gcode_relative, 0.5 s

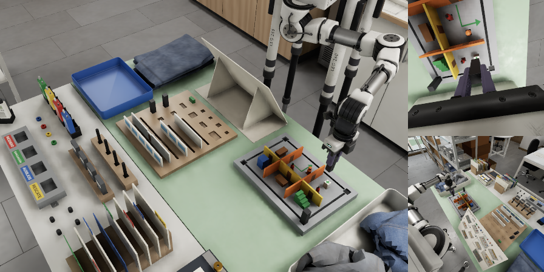R 607 389 161, 0 -2 -100, -96 26 -1, 19. Base. Camera 1533 595 1138, -54 -44 -71, -64 77 0

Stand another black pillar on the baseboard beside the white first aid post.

G91 G1 X-20.9 Y68.9 Z-40.1 A0.2 B-0.1 C-0.5 S0.2
